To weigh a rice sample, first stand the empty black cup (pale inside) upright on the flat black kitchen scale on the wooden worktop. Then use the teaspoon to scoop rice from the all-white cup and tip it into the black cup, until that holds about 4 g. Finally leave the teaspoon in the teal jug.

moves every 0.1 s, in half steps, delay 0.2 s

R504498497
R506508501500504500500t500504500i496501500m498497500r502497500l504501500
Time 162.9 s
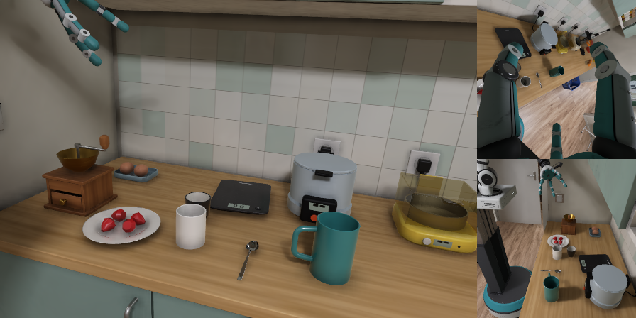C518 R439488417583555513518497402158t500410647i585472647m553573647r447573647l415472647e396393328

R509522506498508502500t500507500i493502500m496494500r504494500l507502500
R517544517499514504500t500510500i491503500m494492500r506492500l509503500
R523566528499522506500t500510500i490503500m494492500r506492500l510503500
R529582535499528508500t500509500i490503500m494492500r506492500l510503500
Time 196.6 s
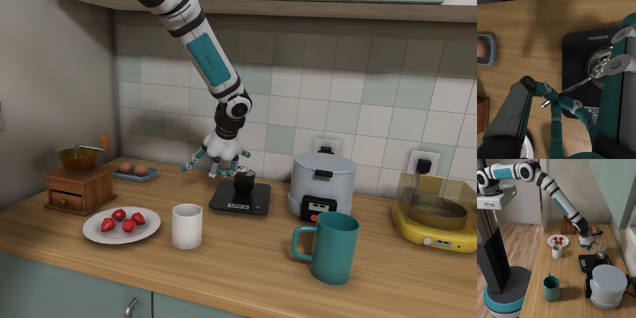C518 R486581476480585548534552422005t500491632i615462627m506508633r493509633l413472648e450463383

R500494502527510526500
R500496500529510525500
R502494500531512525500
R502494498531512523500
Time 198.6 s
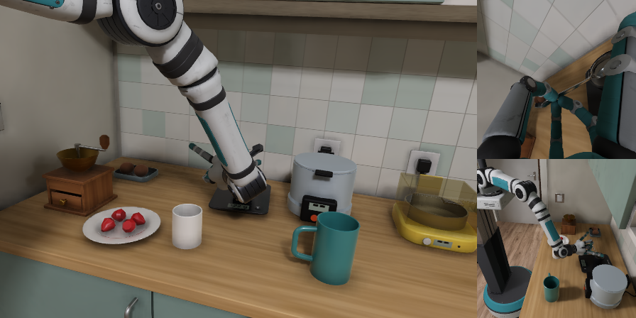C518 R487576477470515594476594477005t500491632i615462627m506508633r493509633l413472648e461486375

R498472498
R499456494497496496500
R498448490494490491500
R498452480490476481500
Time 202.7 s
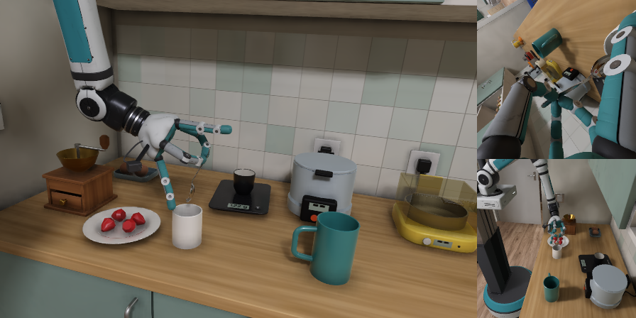C518 R484555418589545497502502600005t500491632i615462627m506508633r493509633l413472648e418431385

R504500497
R506498497
R504498497
hold
hold
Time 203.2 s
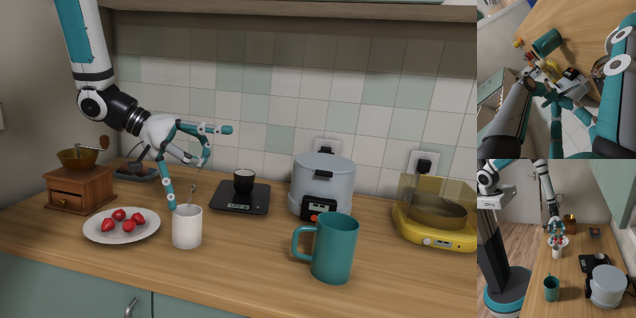C518 R484555418589545497502502600005t500491632i615462627m506508633r493509633l413472648e418431385

R499518496502498500500
R499538494504498499500
R499552494504498499500
R499554496
R499546494502498498500
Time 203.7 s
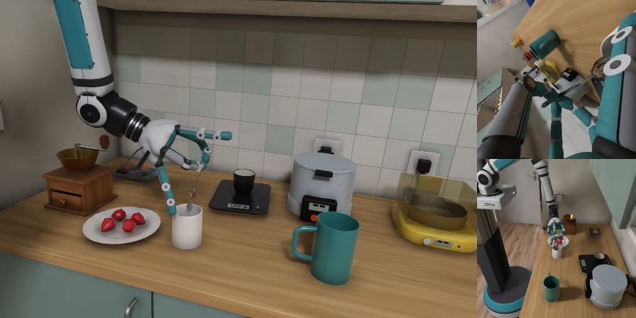C518 R484562418589545499501500600005t500491632i615462627m506508633r493509633l413472648e419437388

R499532496
R499528496502500498500
R499528496500500498500
R500526498
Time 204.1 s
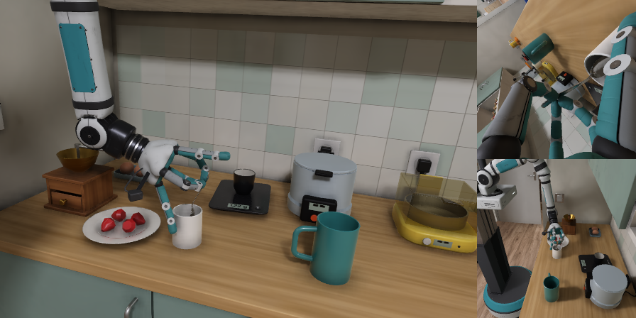C518 R484570418590543500500499600005t500491632i615462627m506508633r493509633l413472648e420445392

R500526498
R500524498501500506500
R502520500501500514500
R504516501500502524500
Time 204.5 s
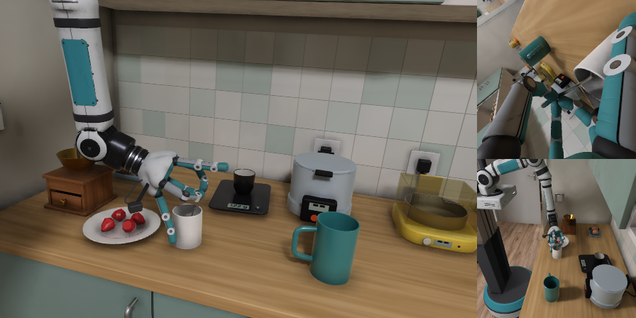C518 R483576418590543500500500600005t500491632i615462627m506508633r493509633l413472648e420450394

R505512503498502533500
R507508503499502539500
R508506501499502539500
R512502498499504537500
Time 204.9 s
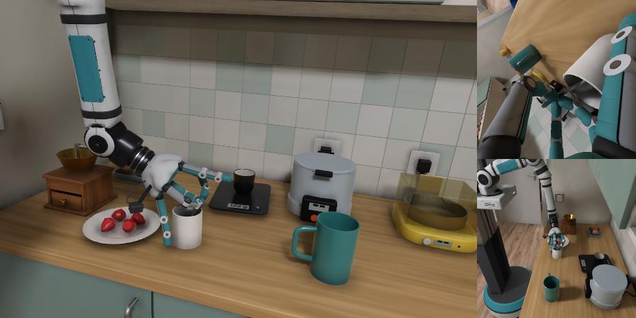C518 R484580419580560498502501600005t500491632i615462627m506508633r493509633l413472648e425444390

R514500497499506537500
R518496497501510536500
R521494492503512536500
R521496490502514534500
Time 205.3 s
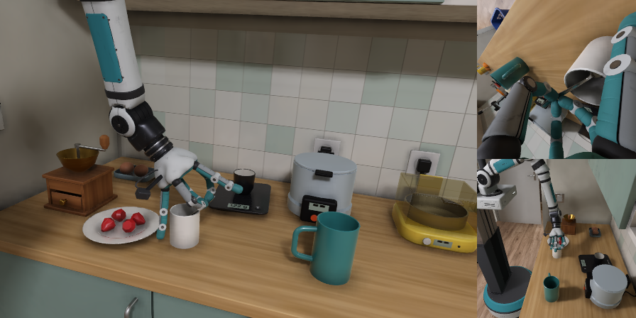C518 R485581418561579495505502600005t500491632i615462627m506508633r493509633l413472648e431437384

R521498490504514532500
R523500490503512528500
R524498489504508522500
R519496490503506518500
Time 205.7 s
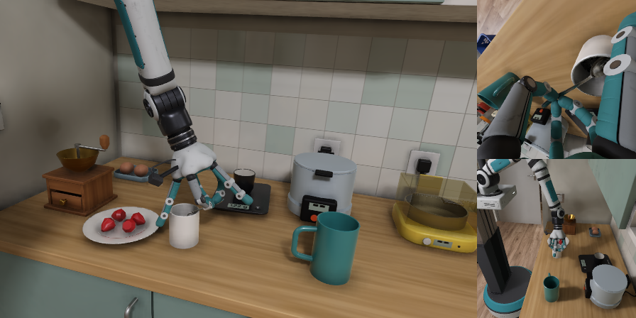C518 R489581417539592492515502599005t500491632i615462627m506508633r493509633l413472648e439435378

R515492491503508518500
R508498490504508522500
R506506489507510527500
R506512487508512531500
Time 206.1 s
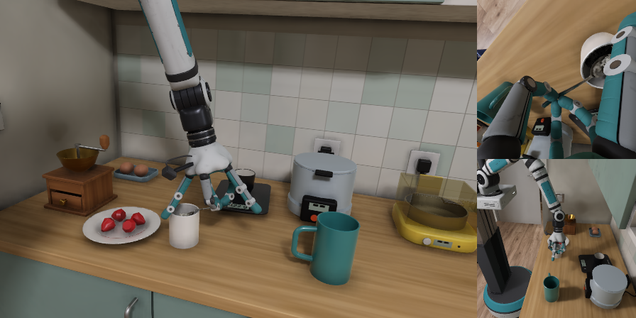C518 R493581416525597493521502598005t500491632i615462627m506508633r493509633l413472648e444435375

R506514487508512533500
R504516489510512535500
R502516489510510535500
R501516492512508534500
